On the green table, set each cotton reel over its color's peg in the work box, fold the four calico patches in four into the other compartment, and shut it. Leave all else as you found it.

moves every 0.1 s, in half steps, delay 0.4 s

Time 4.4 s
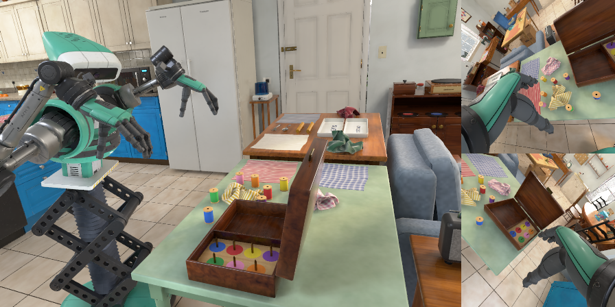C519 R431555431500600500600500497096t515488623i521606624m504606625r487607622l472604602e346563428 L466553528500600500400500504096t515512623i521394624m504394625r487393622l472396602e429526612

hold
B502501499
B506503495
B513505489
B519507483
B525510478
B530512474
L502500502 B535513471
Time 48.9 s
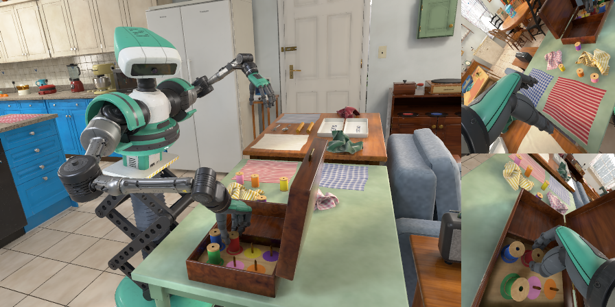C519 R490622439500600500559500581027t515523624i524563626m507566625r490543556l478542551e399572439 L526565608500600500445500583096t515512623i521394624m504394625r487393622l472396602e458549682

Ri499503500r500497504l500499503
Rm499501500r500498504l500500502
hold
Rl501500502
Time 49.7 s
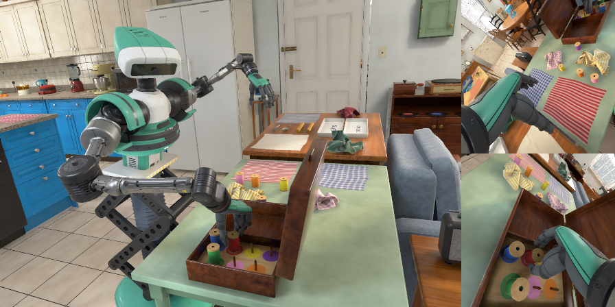C519 R490622439500600500559500581044t515517624i523576626m506576625r490540564l478540557e399572439 L526565608500600500445500583096t515512623i521394624m504394625r487393622l472396602e458549682

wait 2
R500476500t500497500i500504500m500504500l501499501
R500452502
R501428512
R500422531
R502446559
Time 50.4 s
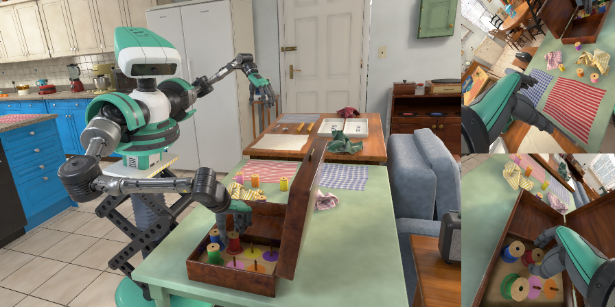C519 R490622439500600500559500581044t515517624i523576626m506576625r490540566l478540559e399572439 L526565608500600500445500583096t515512623i521394624m504394625r487393622l472396602e458549682

R506476585
R507496599
R507502601
R507502601e506502501
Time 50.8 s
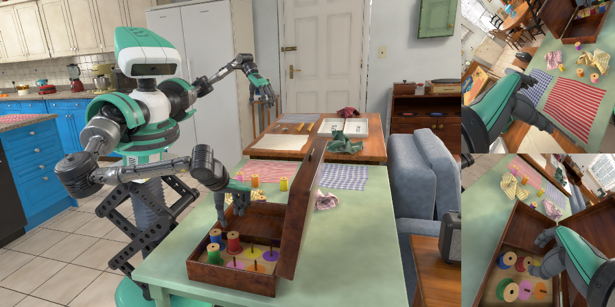C519 R490608443500600500559500581051t514514624i523580626m506580625r490540566l479539560e398569438 L526565608500600500445500583096t515512623i521394624m504394625r487393622l472396602e458549682

R507502601
R507500601
R507502601
R507502601
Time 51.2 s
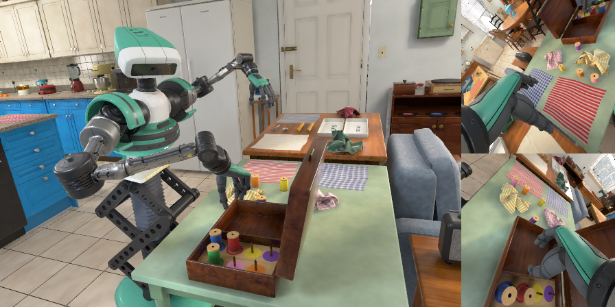C519 R491607464500600500559500581051t514514624i523580626m506580625r490540566l479539560e397569438 L526565608500600500445500583096t515512623i521394624m504394625r487393622l472396602e458549682

R507502601500502500500
R507502601
R507500601
R505502601
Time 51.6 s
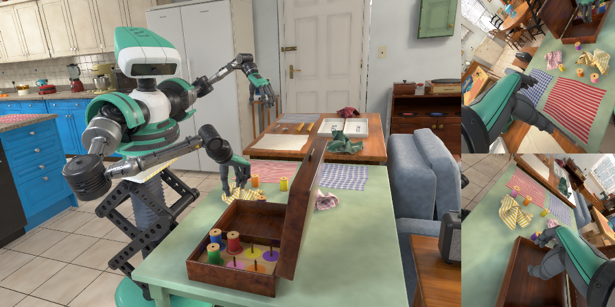C519 R492607485500600500559500581051t514514624i523580626m506580625r490540566l479539560e402571439 L526565608500600500445500583096t515512623i521394624m504394625r487393622l472396602e458549682

R505502601e556518523
R507500601502500498500e561516528
R507500601
R507502601
